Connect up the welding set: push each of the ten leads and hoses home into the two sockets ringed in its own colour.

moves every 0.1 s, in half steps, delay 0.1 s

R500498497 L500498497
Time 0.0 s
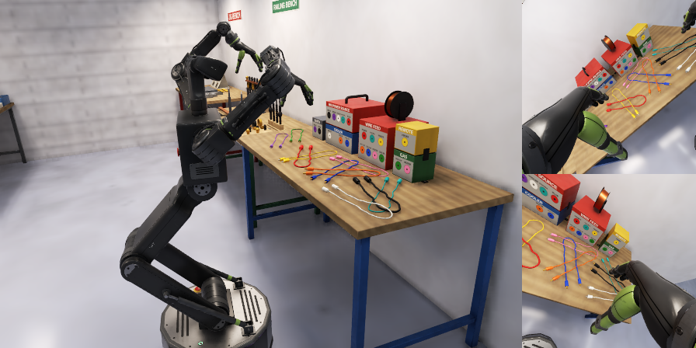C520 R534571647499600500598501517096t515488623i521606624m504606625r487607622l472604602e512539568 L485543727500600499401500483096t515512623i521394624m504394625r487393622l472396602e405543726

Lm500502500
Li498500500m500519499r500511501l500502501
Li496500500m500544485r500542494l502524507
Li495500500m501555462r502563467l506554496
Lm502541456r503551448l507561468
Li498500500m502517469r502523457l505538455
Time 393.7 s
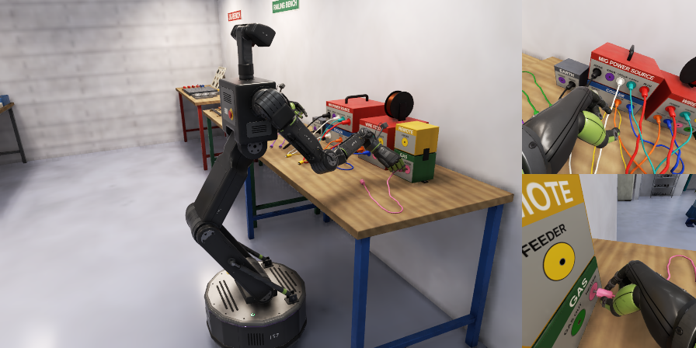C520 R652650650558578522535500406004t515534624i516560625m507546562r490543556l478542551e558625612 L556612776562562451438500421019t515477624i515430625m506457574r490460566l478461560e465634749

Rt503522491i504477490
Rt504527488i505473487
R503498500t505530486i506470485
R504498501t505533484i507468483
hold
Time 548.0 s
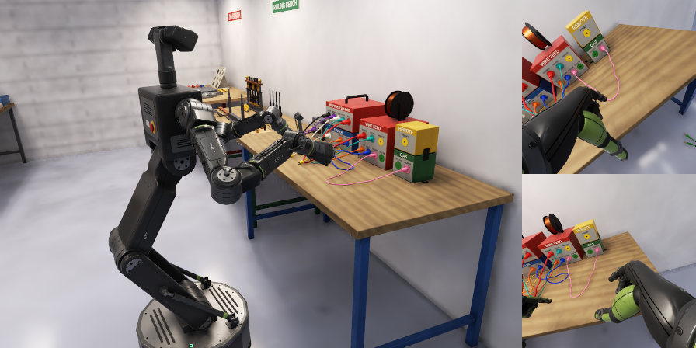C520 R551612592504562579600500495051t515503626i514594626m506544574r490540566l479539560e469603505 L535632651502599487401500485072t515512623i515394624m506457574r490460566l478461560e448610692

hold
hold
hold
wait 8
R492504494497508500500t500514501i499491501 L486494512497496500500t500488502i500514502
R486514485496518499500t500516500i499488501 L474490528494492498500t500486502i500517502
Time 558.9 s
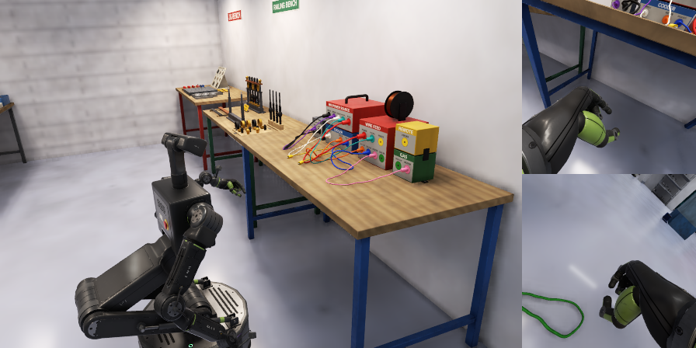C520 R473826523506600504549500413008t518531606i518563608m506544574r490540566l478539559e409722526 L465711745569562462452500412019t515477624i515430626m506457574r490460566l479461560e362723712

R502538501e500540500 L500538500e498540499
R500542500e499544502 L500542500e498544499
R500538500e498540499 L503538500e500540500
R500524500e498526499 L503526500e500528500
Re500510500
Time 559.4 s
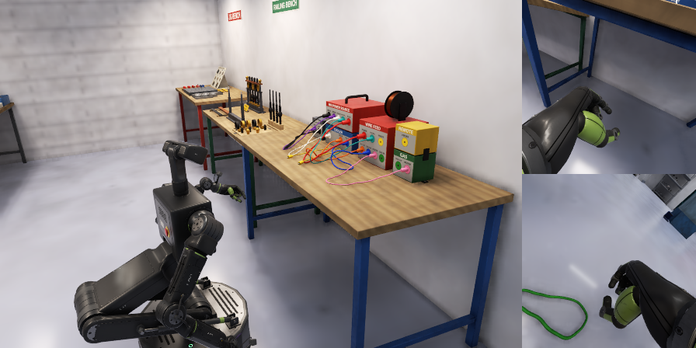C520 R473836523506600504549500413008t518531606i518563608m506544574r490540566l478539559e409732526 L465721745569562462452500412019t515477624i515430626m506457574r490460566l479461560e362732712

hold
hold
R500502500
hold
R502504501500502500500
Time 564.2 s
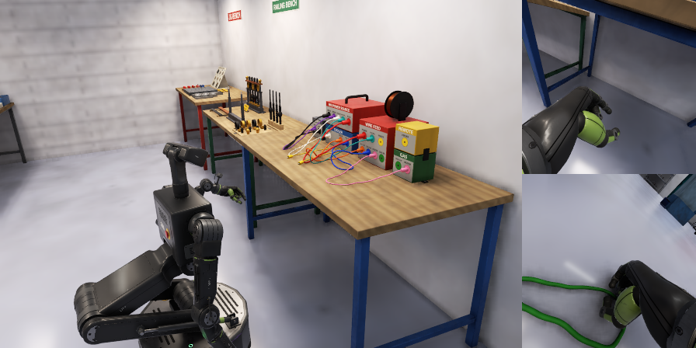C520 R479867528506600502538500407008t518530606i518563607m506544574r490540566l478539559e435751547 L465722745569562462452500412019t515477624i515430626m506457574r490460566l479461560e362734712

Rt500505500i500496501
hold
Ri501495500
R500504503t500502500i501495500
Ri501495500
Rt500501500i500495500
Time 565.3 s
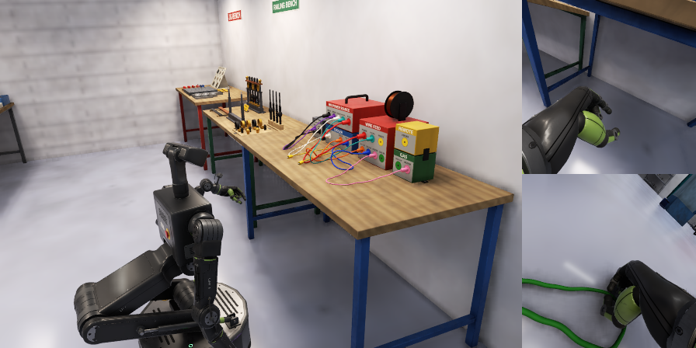C520 R479867527507600502538499407002t517533606i519555608m506543574r490540566l478539559e435751547 L465722745569562462452500412019t515477624i515430626m506457574r490460566l479461560e362734712

Ri501495499
Rt500502499i500499499
Rt500505498i500497498m500500498r500500498l500500499
Rt501508497i501495497m500500497r500500497l501500497
Ri501494497m500500497r500500497
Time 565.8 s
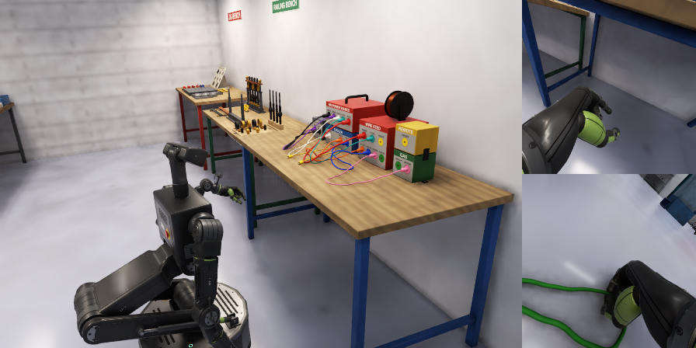C520 R479867527507600502538499407000t518535605i519552607m506544573r490540565l478539559e435751547 L465722745569562462452500412019t515477624i515430626m506457574r490460566l479461560e362734712

Rm500500497r500500497l501501497
Ri501493497m500500497r500500497
Rm500500497r500500497l500500498
Rt500506498m500500497r500500497l500500498
Rm500500497l500500498
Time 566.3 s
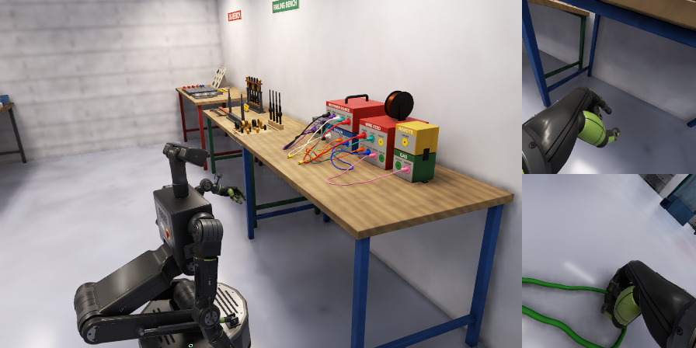C520 R479867527507600502538499407000t518535606i519552607m506544568r490540560l479540555e435751547 L465722745569562462452500412019t515477624i515430626m506457574r490460566l479461560e362734712

R498502503t501508497i502492496m500500497r500501497l500501498
R498498503t501510495i502490494m500500497l500501498
R498490503t501511494i502489493m500500497
R500482500i501489493m500501498r499501499l500501499
R501476498l500501499
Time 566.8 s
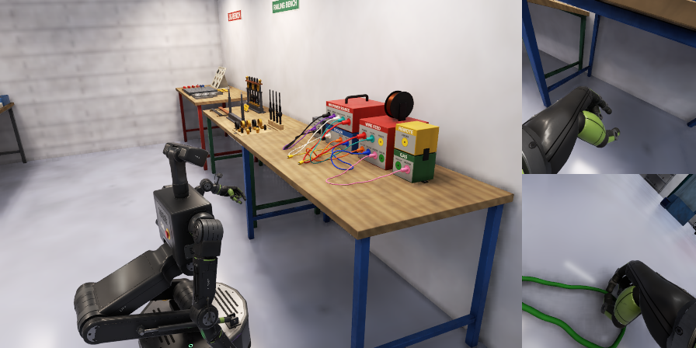C520 R479866528506600503538500407000t518536606i519552608m507544564r490541557l478541552e434751546 L465722745569562462452500412019t515477624i515430626m506457574r490460566l479461560e362734712

R500468497m500501499
R500460497r500501499
R501452498
R501446498r500501499
R501448498
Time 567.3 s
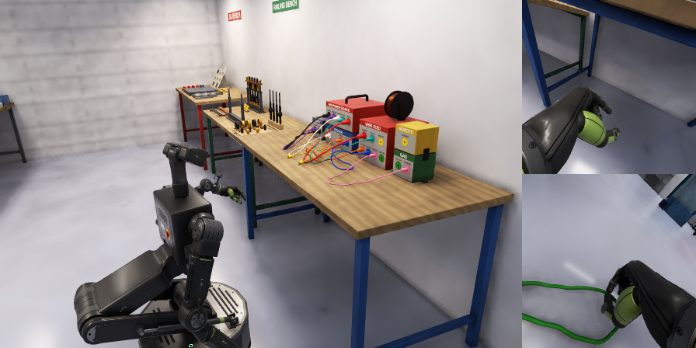C520 R479855528506600503538500408000t518536606i519552608m507545562r490542556l478542551e424747539 L465722745569562462452500412019t515477624i515430626m506457574r490460566l479461560e362734712

R501454498
R500472500
hold
hold
hold
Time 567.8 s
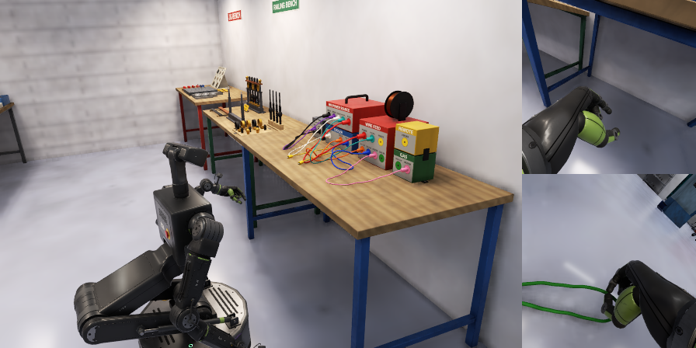C520 R479848528506600503538500408000t518536606i519551608m507545562r490543556l478542551e418742534 L465722745569562462452500412019t515477624i515430626m506457574r490460566l479461560e362734712

hold
hold
R500496500500502500500e504496495 L502496501
R500490500e504490495 L502490501e498490499
R501484498e502482497 L501484498e498484499
R500478500e500478500 L501478498e498478499
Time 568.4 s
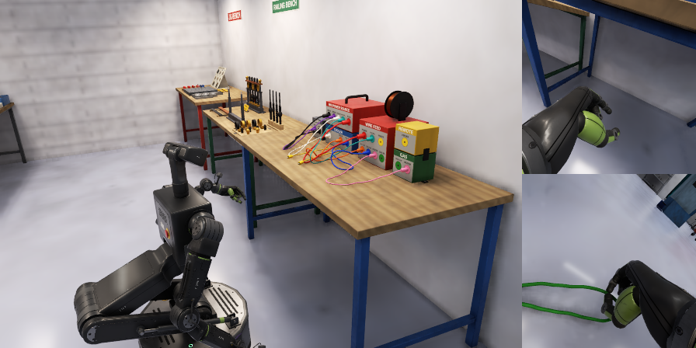C520 R479847528506600503538500407000t518536606i519551608m507545562r490543556l478542551e419741534 L465721745569562462452500412019t515477624i515430626m506457574r490460566l479461560e362733712

R500472500e500472500 L503472500e498472499
R500466500e500464500 L502464501e500466500
R500460500e498460499 L502460501e500462500
R500454500e495456496 L500454500e500458503
R501450498e494456495 L501450498e500456503
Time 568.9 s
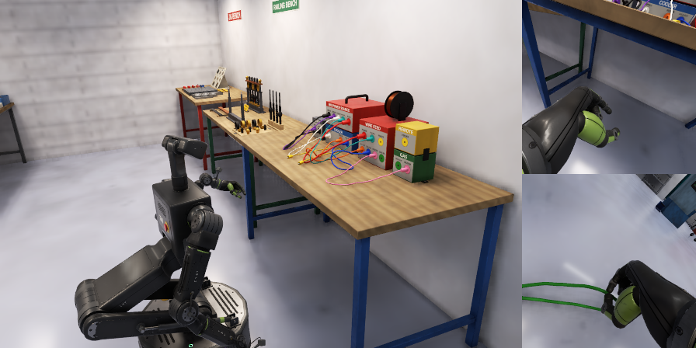C520 R479838528506600503538500407000t518536606i519551608m507545562r490543556l478542551e418733533 L465713745569562462452500412019t515477624i515430626m506457574r490460566l479461560e363725712

R501454498e497456498 L503454500e500458503
R500458500e498458499 L503458500e500458500
R500460500e499458502 L502460501e498460499
R500460500t501512494e499458502 L500458500e498460499
R500458500e500458500 L500460500e498460499
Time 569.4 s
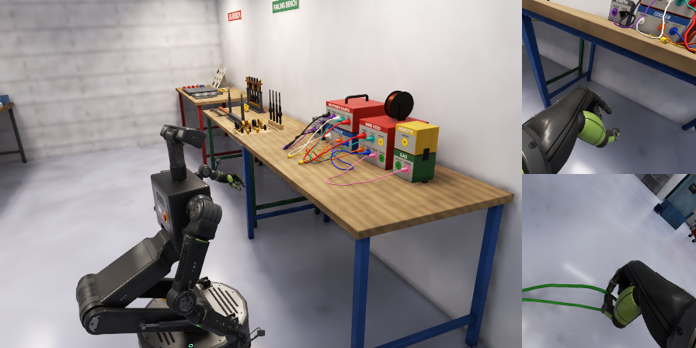C520 R479826528506600503538500407000t518536606i519551608m507545562r490543556l478542551e418721533 L465700745569562462452500412019t515477624i515430626m506457574r490460566l479461560e363713713

R502458501e498458499 L503458500e500460500
R500460500i502489493e500460500 L503460500e500460500
R500460500e498458499 L502460501e500460500
R500460500e500458500 L500460500e498460499
R500460500e500458500 L503460500e500460497
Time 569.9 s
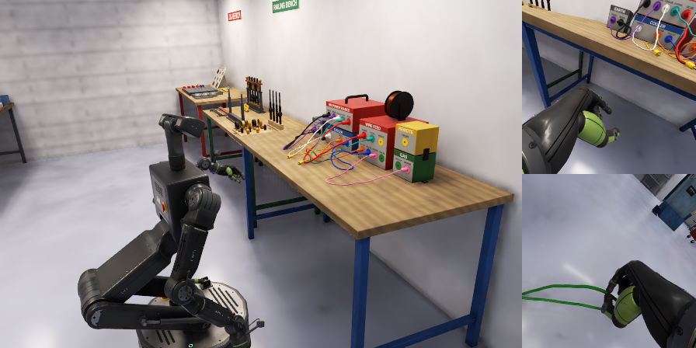C520 R479815528506600503538500407000t518536607i520552608m507545562r490543556l478542551e418710533 L465689745569562462452500412019t515477624i515430626m506457574r490460566l479461560e363702713

R500458500e500458500 L503458500e500458500
R502458501e497458500 L502458501e500458500
R501460498e500460500 L500458500e498460499
R500460500e500460500 L501460498e500460497
R500456500e498458499 L503456500e500458500
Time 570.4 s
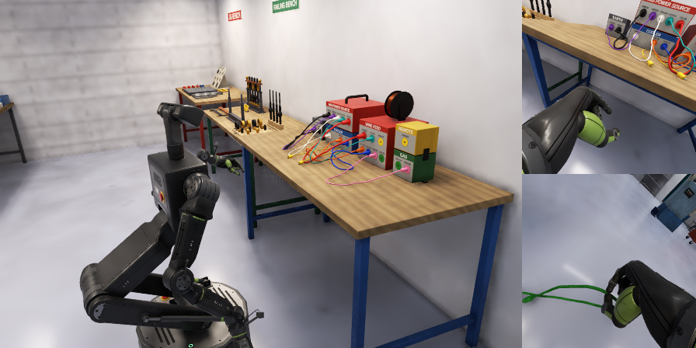C520 R479804528506600503538500407000t518536607i520551608m507545562r490543556l478542551e418699533 L465678745569562462452500412019t515477624i515430626m506457574r490460566l479461560e363691713

R502456501e498458499 L503458500e500458500
R500460500e500458500 L502460501e498460499
R500460500e500460500 L502460501e500460497
R501460498e500460500 L503460500e498460499
R503458500e498458499 L503458500e500460500
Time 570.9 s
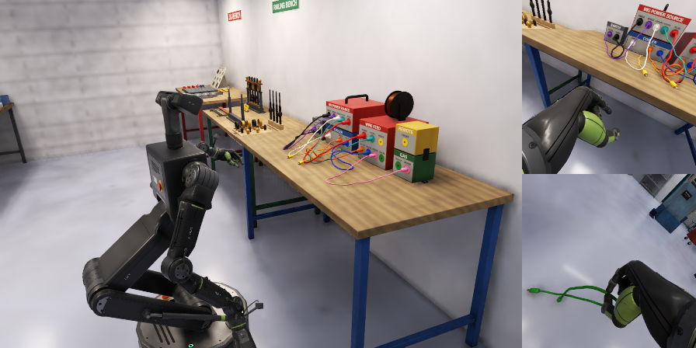C520 R478793528506600503538500407000t518536607i520551608m507545562r490543556l478542551e418688533 L465667745569562462452500412019t515477624i515430626m506457574r490460566l479461560e363680713

R502458501e498458499 L501458498e500460500
R500460500e497458500 L500458500e498460499
R500462500e499460502 L502462501e498460499
R500460500e498460499 L503460500e500460500
R502460501e498460499 L503460500e500460500
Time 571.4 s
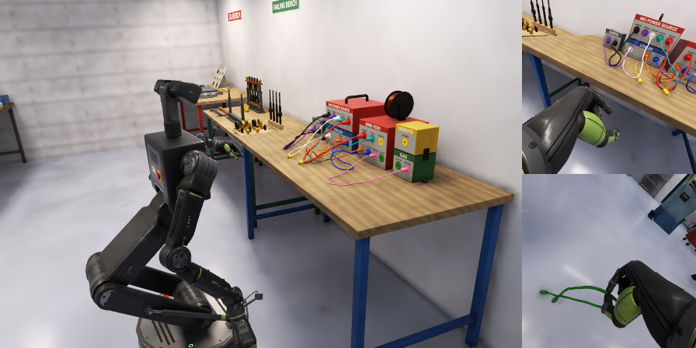C520 R479782528506600503538500407000t518536607i520551608m507545562r490543556l478542551e418677533 L465656745569562462452500412019t515477624i515430626m506457574r490460566l479461560e363669713

R501458498e498458499 L503458500e500460500
R501458498e498458499 L502458501e498460499
R500458500e498458499 L502460501e498460499
R502460501e500460500 L503460500e498460499
R502462501e500460500 L503462500e500460497
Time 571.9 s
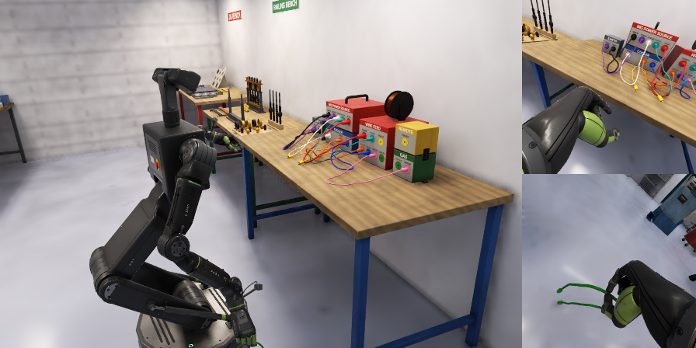C520 R479771528506600503538500407000t518536607i520551608m507545562r490543556l478542551e418666533 L465645745569562462452500412019t515477624i515430626m506457574r490460566l479461560e363658713

R500460500e500460500 L501460498e500460497
R500456500e498458499 L500458500e500460500
R501458498e498458499 L502458501e500460500
R501460498e500460500 L503458500e500460500
R502460501e500460500 L503460500e500460500
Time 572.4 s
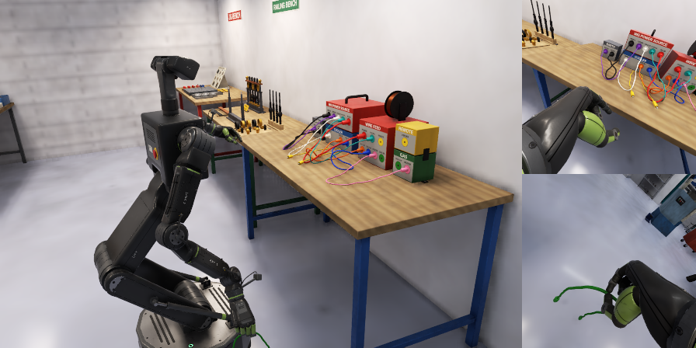C520 R478760528506600503538500407000t518536607i520551608m507545562r490543556l478542551e418655533 L465634745569562462452500412019t515477624i515430626m506457574r490460566l479461560e363647713

R502460501e499460502 L503462500e498460499
R502464501e502462504 L503466500e498462496
R500470500e506464505 L503470500e498464493
R502478501e505472504 L502478501e499472494
R503484500e502482501 L502484501e500484497
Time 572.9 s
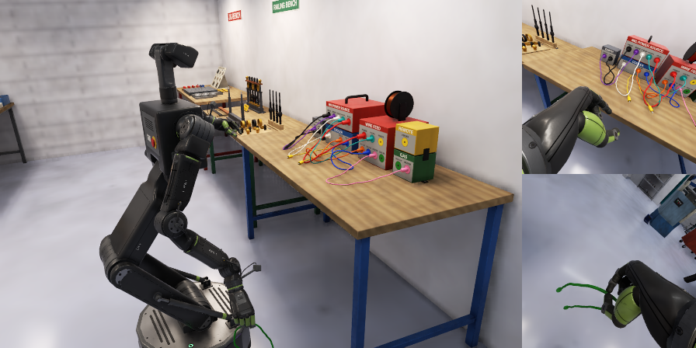C520 R478750528506600503538500407000t518536607i520551608m507545562r490543556l478542551e418645534 L465624744569562462452500412019t515477624i515430626m506457574r490460566l479461560e362636712

Re498492499 L503490500e500492500
hold
R500496500
hold
hold
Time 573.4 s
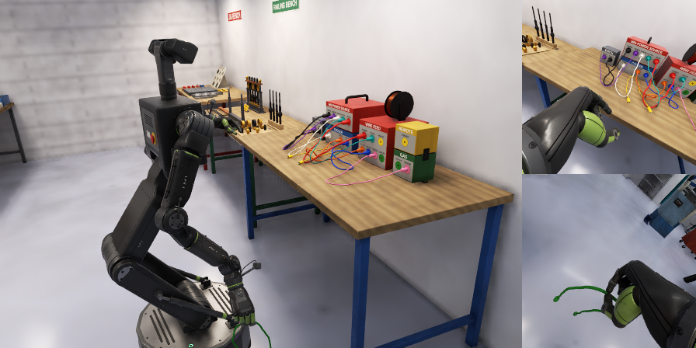C520 R479748528506600503538500407000t518536607i520551608m507545562r490543556l478542551e419642534 L465622745569562462452500412019t515477624i515430626m506457574r490460566l479461560e362634712

hold
hold
hold
R503490500e500490500 L500490500e500492500
R503476500e500476500 L500476500e500476500
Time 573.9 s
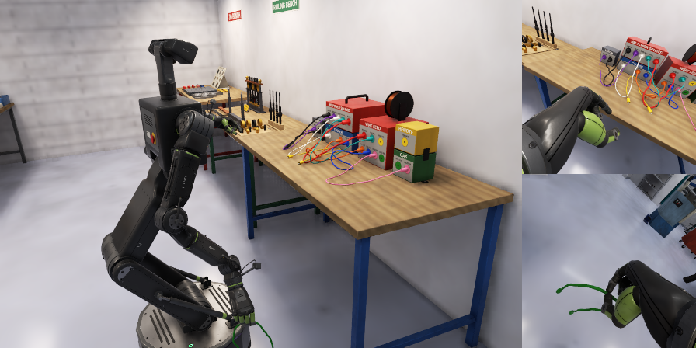C520 R478748528506600503538500407000t518536607i520551608m507545562r490543556l478542551e419642534 L465622745569562462452500412019t515477624i515430626m506457574r490460566l479461560e362634712

R501462498e498462499 L503462500e500462500
R500456500e498456499 L503458500e500458500
R500462500e502460501 L503462500e500462497
R500478500e502476501 L503478500e500476497
R502494501
